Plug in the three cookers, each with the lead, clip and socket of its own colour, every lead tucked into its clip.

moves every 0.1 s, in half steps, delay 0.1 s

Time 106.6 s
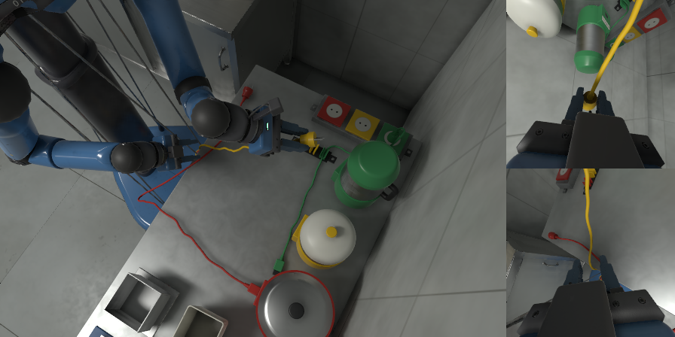C570 R446763360559571538512539409034e335737352 L522697338584553509497487599027e451721381

L552416485525482477500
L552418485525482477500
L552420485525484477500
L544428486521486480500
L533446490516490485500
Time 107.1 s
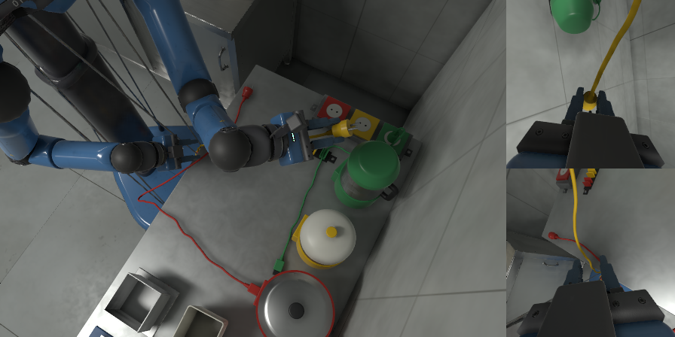C570 R446764360559571538512539409034e335737352 L537674333589530535476466591027e459705369

L519466495510494490500
hold
hold
hold
hold
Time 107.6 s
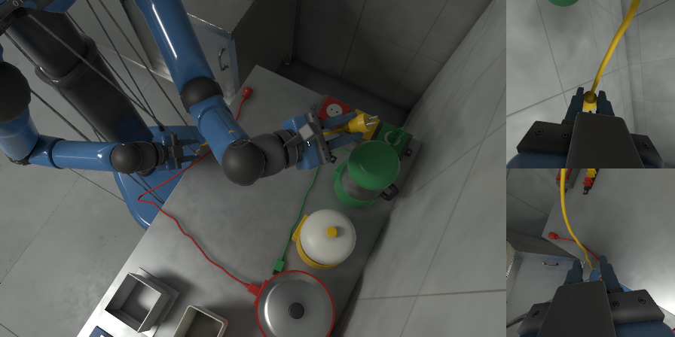C570 R446763360559571538512539409034e335737352 L540668332589522540470462588027e460702368

hold
hold
R502498500 L500500500
hold
L500500500
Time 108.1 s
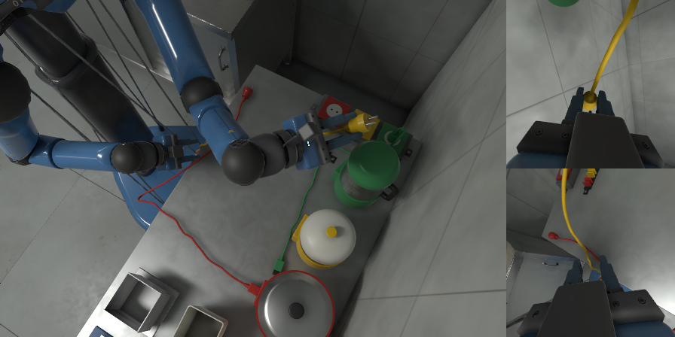C570 R446763360559571538512539409034e335737352 L540668332589522540470462588027e460702368

hold
hold
hold
hold
hold
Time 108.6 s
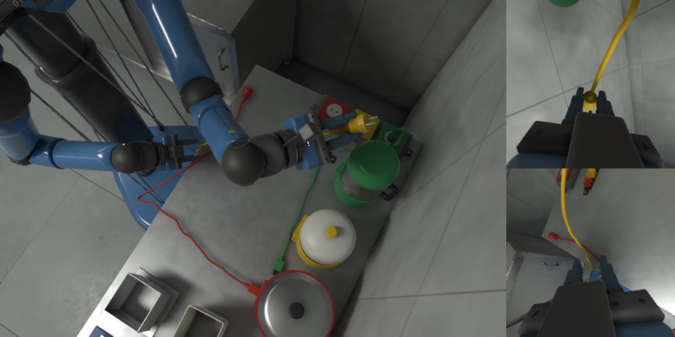C570 R447763360559571538512539409034e335737352 L540669332589522540470462588027e460702368

hold
hold
hold
hold
hold
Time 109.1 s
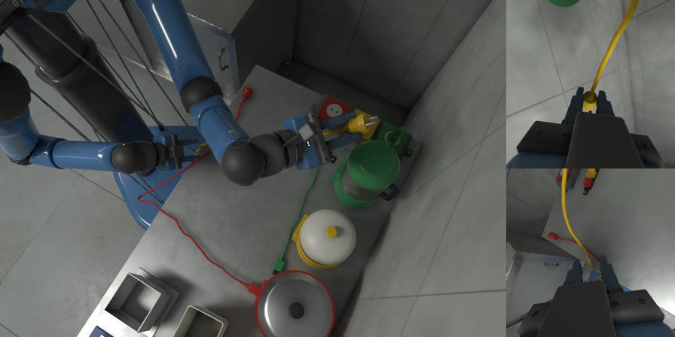C570 R447763360559571538512539409034e335737352 L540669332589522540470462588027e460702368

hold
hold
hold
hold
hold
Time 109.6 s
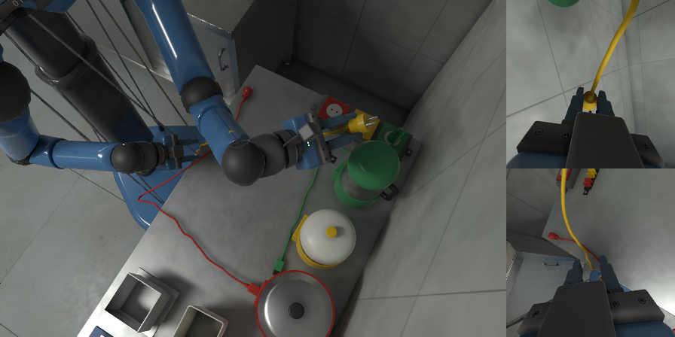C570 R447763360559571538512539409034e335737352 L540669332589522540470462588027e460702368

hold
hold
hold
hold
hold
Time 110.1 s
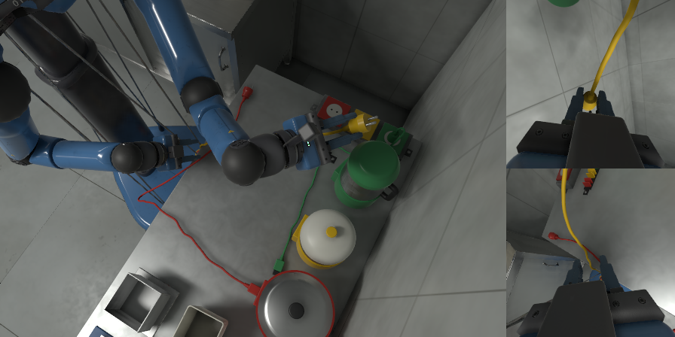C570 R447763360559571538512539409034e335737352 L540669332589522540470462588027e460702368

hold
hold
hold
hold
hold
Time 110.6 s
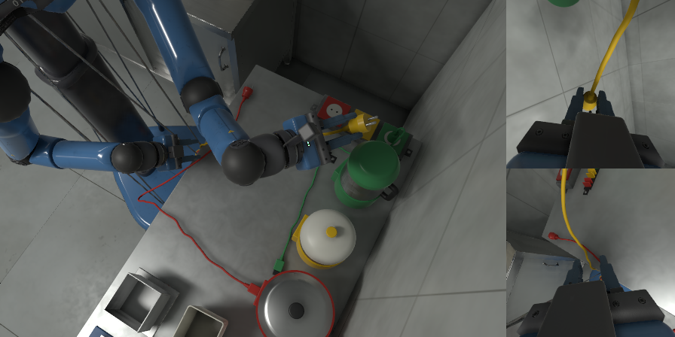C570 R447763360559571538512539409034e335737352 L540669332589522540470462588027e460702368

hold
hold
hold
hold
hold
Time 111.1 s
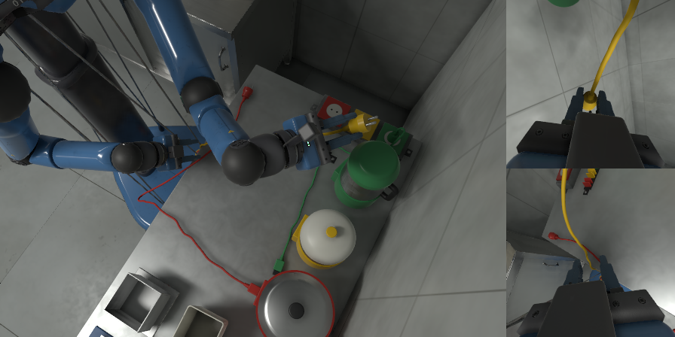C570 R447763360559571538512539409034e335737352 L540669332589522540470462588027e460702368

hold
hold
hold
hold
hold
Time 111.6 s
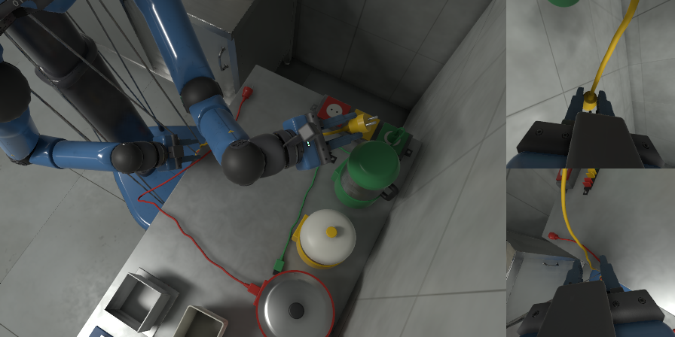C570 R447763360559571538512539409034e335737352 L540669332589522540470462588027e460702368

hold
hold
hold
hold
hold
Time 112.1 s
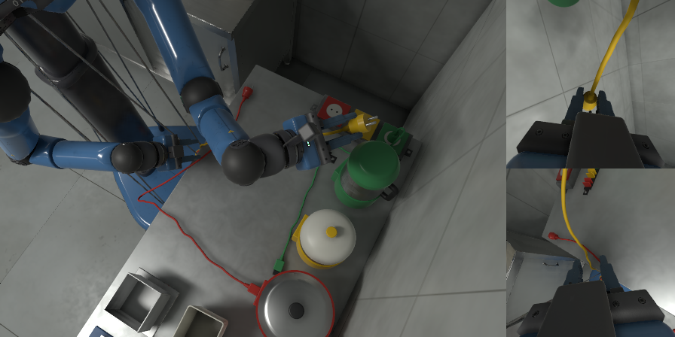C570 R447763360559571538512539409034e335737352 L540669332589522540470462588027e460702368

hold
hold
hold
hold
hold
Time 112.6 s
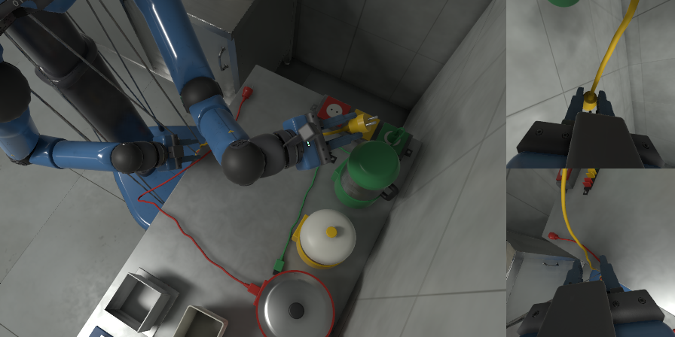C570 R447763360559571538512539409034e335737352 L540669332589522540470462588027e460702368

hold
hold
hold
hold
hold
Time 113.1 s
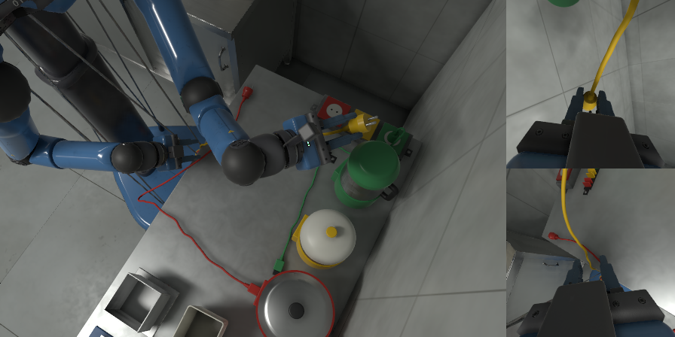C570 R447763360559571538512539409034e335737352 L540669332589522540470462588027e460702368

hold
hold
hold
hold
hold
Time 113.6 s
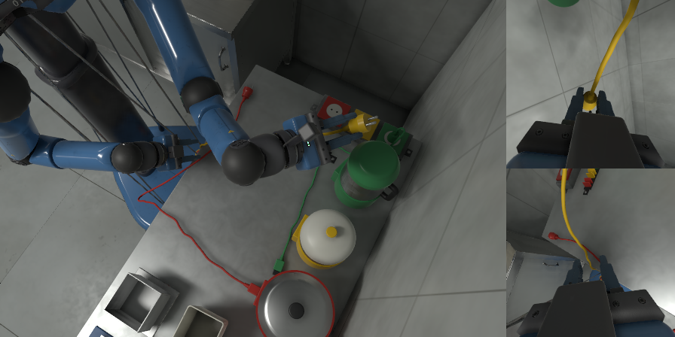C570 R447763360559571538512539409034e335737352 L540669332589522540470462588027e460702368

hold
hold
hold
hold
hold
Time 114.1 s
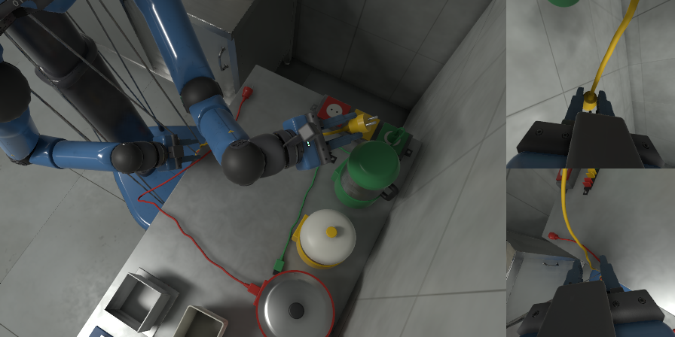C570 R447763360559571538512539409034e335737352 L540669332589522540470462588027e460702368

R500500500500500498500
R502502502503496493500
R507506507506490489500
R512512510511484480500
R514514512514478473497
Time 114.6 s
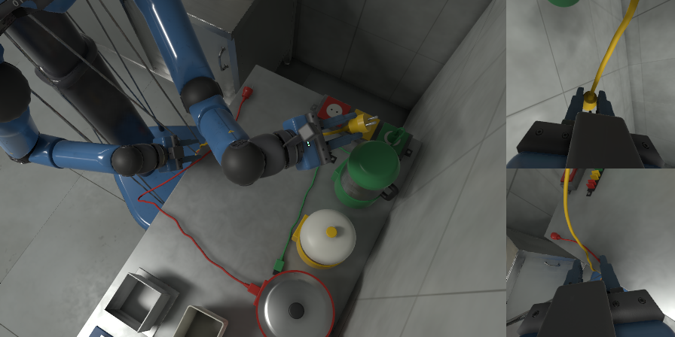C570 R447764360560568542517540410034e335737354 L540669332589522540470462588027e460702368

R514514512515476471500
R517514513515474471500
R517512513514478473500
R517510513511484480500
R518512519506490489500
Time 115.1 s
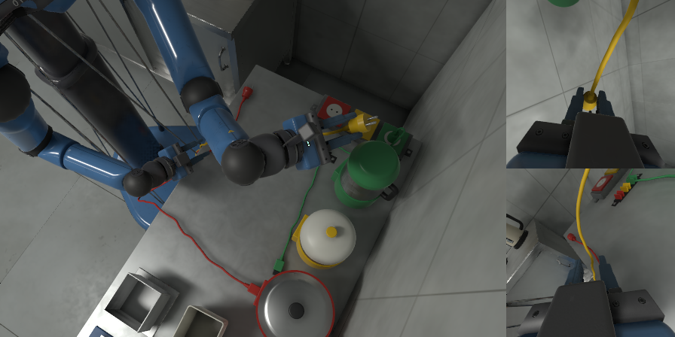C570 R452768364563542565548544424031e342740358 L540669332589522540470462588027e460702368

R523516526
R525516528500498498500
R520512523500500498497
R513508514
hold
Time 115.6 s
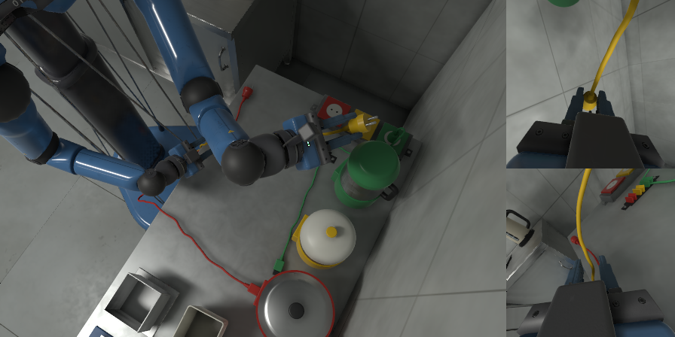C570 R458772371563538568553543427031e345741353 L540669332589522540470462588027e460702368

hold
R498498498500500500497
hold
R500500500500500500497
hold
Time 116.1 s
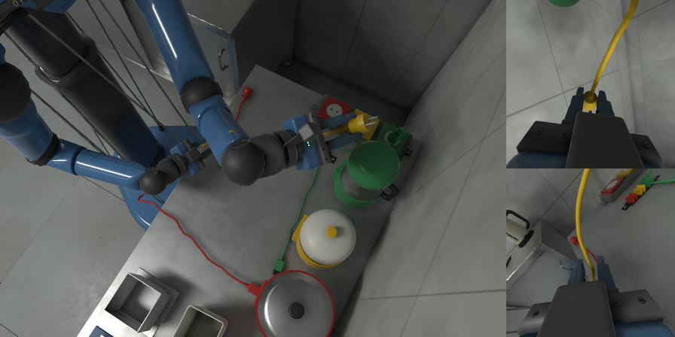C570 R458772371563538568552543427022e345741353 L540669332589522540470462588027e460702368

R500500502500500500497
hold
R500498500500500500497
hold
R500500500500500500497
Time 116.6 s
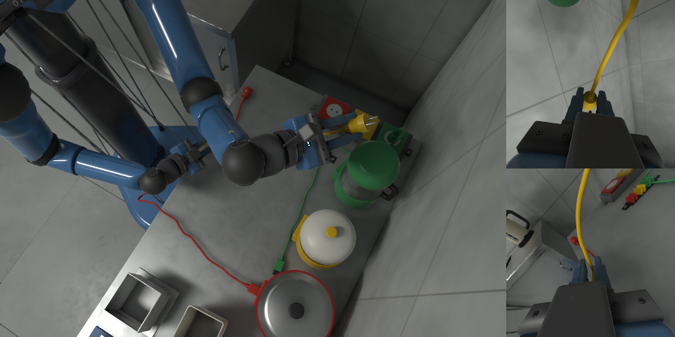C570 R458772371563538568552543427016e345741353 L540669332589522540470462588027e460702368

hold
R500500500500500500497
hold
R500498500500500500497
hold
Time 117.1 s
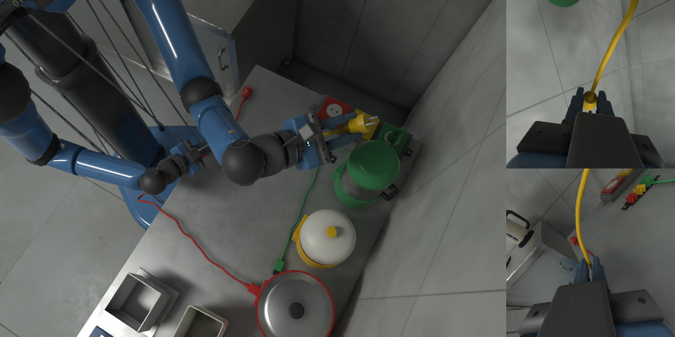C570 R458772371563539568552543427010e345741353 L540669332589522540470462588027e460702368

R498500500500500500497
hold
R498496500 L500500502498500500500
R494482503499496496500 L506504509491502497500
R487466506500492490500 L511510518481504497500
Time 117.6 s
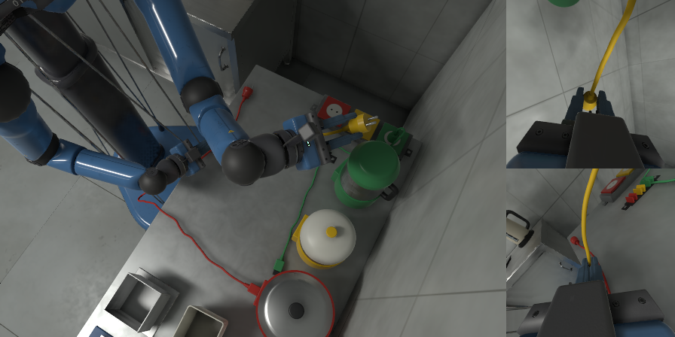C570 R458771371563538568553543427004e344741353 L540669333589523539470464588027e460703368

R483456509500490488507 L518516531469508495500
R483454509500490486500 L523522541458510493500
R482450511501488484500 L529528550450512492500
R480442514503486481500 L532528553446514491500
R475428519504482477500 L534528555443514490500
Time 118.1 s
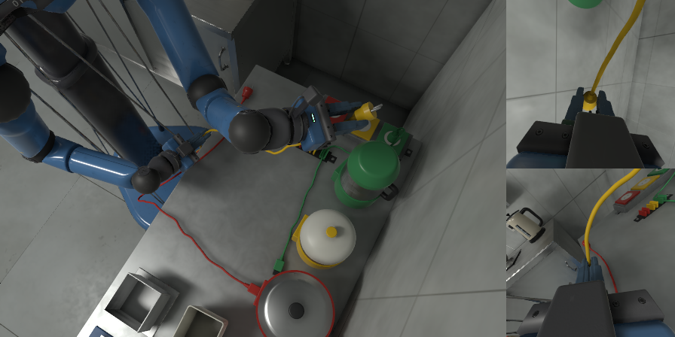C570 R454761373561531573564536432004e342740355 L546674341593528524477495597027e462712377

R472418525503478473500 L532528555444514491500
R470412527505474471500 L532526555444514491500
R470408527505472473500 L532524553446514491500
R474406527508470474500 L527522548450512490500
R478406526508466474500 L524518543456510491500
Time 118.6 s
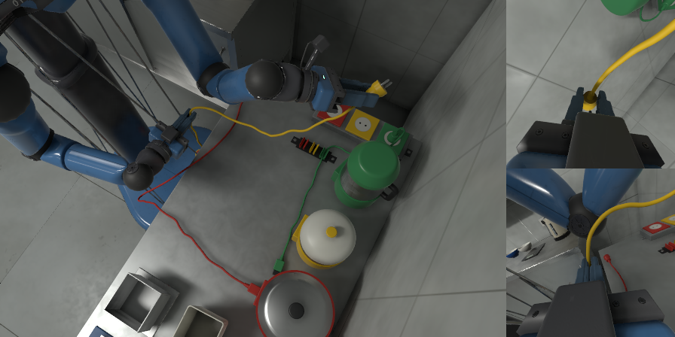C570 R445736380547513587585519451005e344741355 L555682358597524494493551585027e462730401

R480404524510464476500 L518514531469508495500
R484404523511462480500 L512510520479506498500
R487404520509464482500 L506504509
R491404516510468486500 L502500502498500498500
R494404511508474490500
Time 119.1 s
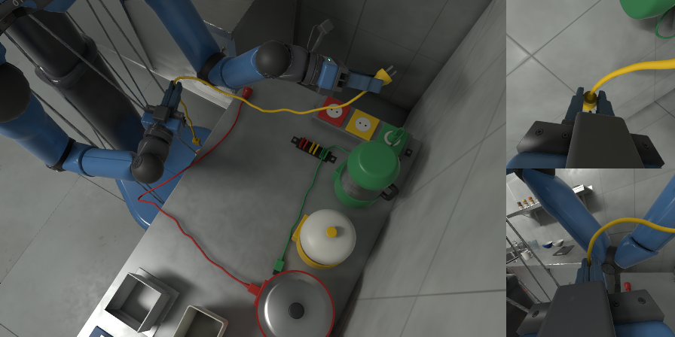C570 R441712386520500598598504480005e359745349 L559685364597518484499569572027e461734409

R495406507507480495500 L498500500500500500500
R499406504508486497500
R500410500510488498500
R503424493508490501500
R504444485
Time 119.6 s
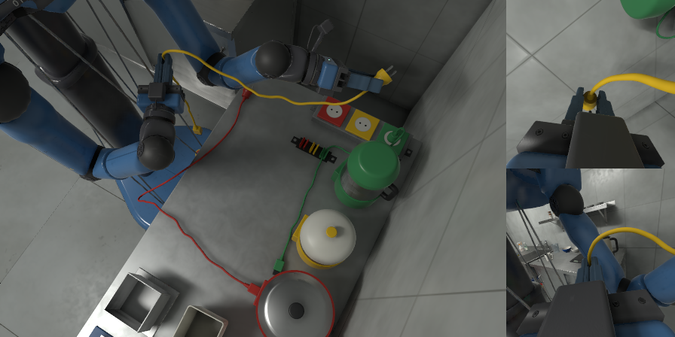C570 R440686387501492600600500499005e382745343 L559685364597518484500569572027e461734409

R506470477504500499500
R509490470502504500500
R512498461500508500500
R512500453500508500500
R517500444500510500500
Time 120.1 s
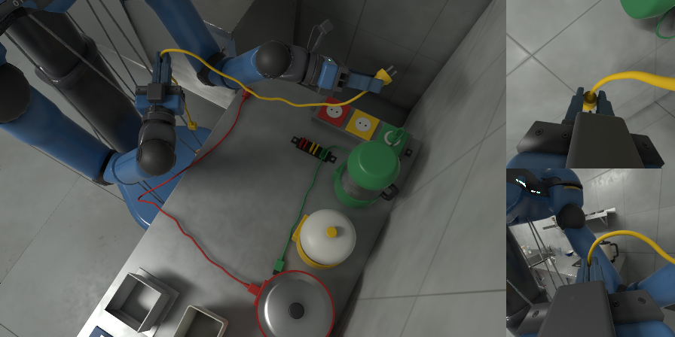C570 R442679380502490599600500498005e390744339 L559685364597518484500569572027e461734409

R520500438500510500500
R522500429500512500500
R525500423500514500500
R525500412500514498500
R526500406500516498500
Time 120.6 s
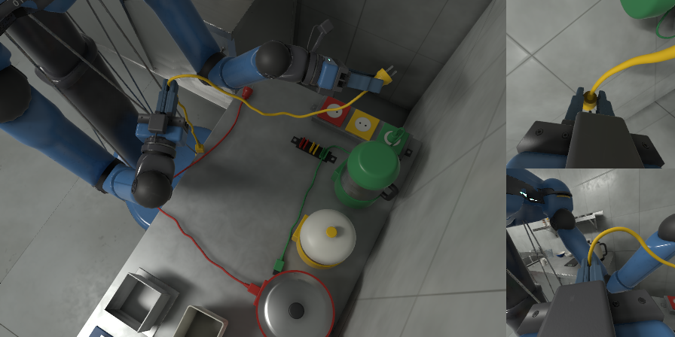C570 R448679362513490599599501487005e393742332 L559685364597518484500569572027e461734409

R528502404500516500500
R530502403500516500500
R530500401498518500500
R530500403498518500500
R527500410500516500500
